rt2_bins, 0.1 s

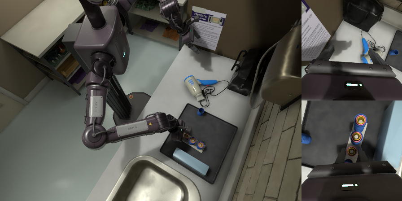R 494 -415 943, 49 -9 -87, -17 -98 0, 38. L 553 88 1151, 64 -4 -77, -6 -100 0, 110. Base. Camera 428 -661 1907, -15 44 -89, 99 8 -12

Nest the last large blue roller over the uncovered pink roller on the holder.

0 128 128 129 128 128 128 155 128 128 128 128 128 128 0 128 128 128
